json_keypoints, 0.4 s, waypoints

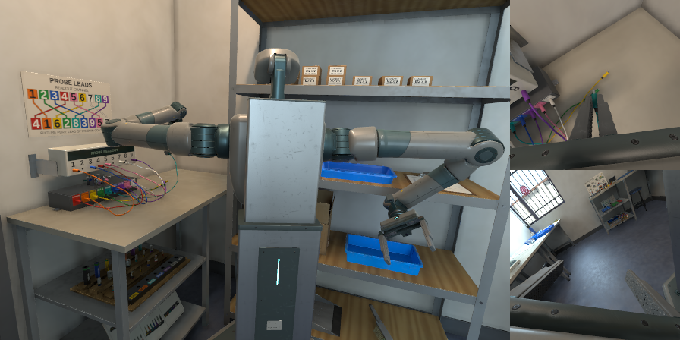R -118 -428 819, -89 31 -33, 45 66 -60, 128. L 629 506 1008, 38 30 -87, 63 -77 1, 10. Base. Camera -889 128 1235, 98 -7 -20, -6 -100 4
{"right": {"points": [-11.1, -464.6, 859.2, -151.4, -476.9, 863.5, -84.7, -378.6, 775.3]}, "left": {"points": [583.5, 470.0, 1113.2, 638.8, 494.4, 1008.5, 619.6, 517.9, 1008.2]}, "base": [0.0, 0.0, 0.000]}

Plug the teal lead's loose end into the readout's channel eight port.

{"right": {"points": [-11.0, -464.8, 859.2, -151.4, -477.0, 863.5, -84.7, -378.7, 775.3]}, "left": {"points": [479.6, 546.5, 1121.6, 515.4, 591.1, 1015.7, 497.9, 600.7, 1015.6]}}
